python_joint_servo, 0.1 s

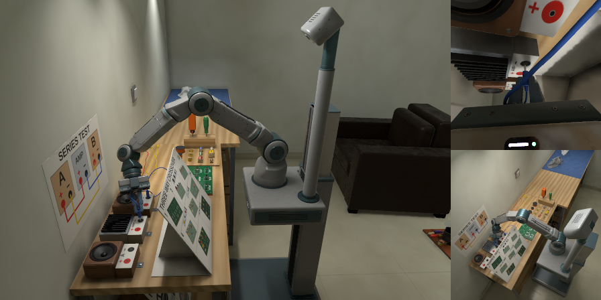R joints -10 49 -2 83 48 68 -128, 599 238 91, -23 64 -73, -94 -34 0, 11. Torso joints 535. Base. Camera 319 1203 779, -4 -91 -42, -100 4 1
arm.servo_j([-0.181, 0.849, -0.035, 1.445, 0.839, 1.183, -2.226])
arm.gripper.move(0.011)
torso.move(0.535)
base.move(0.000, 0.000, 0.000)

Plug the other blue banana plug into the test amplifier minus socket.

arm.servo_j([-0.180, 0.857, -0.033, 1.445, 0.841, 1.176, -2.232])
arm.gripper.move(0.000)
